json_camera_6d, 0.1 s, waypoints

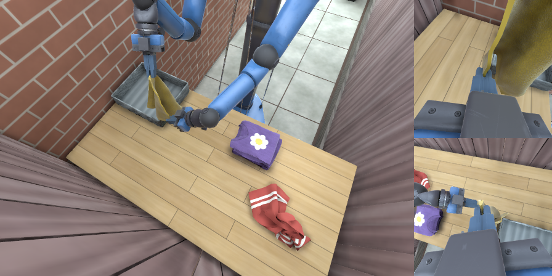R -196 -227 681, -4 88 47, -99 -8 7, 4. L -162 -79 852, -77 -2 64, 35 -85 39, 3. Base. Camera 977, -3 -41 -91
{"right": {"position": [-0.196, -0.227, 0.681], "rotation": [-0.102, 0.466, -0.879, -0.994, -0.080, 0.072], "gripper": 0.004}, "left": {"position": [-0.162, -0.079, 0.852], "rotation": [-0.539, -0.520, -0.663, 0.347, -0.854, 0.387], "gripper": 0.003}, "base": [0.000, 0.000, 0.000]}

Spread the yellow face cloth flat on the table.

{"right": {"position": [-0.184, -0.244, 0.701], "rotation": [-0.100, 0.461, -0.882, -0.994, -0.081, 0.070], "gripper": 0.000}, "left": {"position": [-0.126, -0.092, 0.857], "rotation": [-0.604, -0.547, -0.580, 0.341, -0.835, 0.432], "gripper": 0.000}, "base": [0.000, 0.000, 0.000]}
